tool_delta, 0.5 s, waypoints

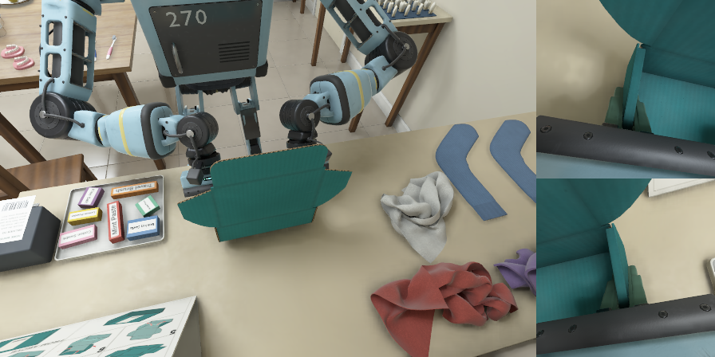R -107 573 306, 14 81 -56, -97 0 -24, 9. L 106 575 360, 13 82 -56, -97 0 -23, 9. Base. Camera 627, 2 80 60, 100 -2 0

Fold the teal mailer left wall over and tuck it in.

R500500500500500501498 L499500500499500500498 B470432503
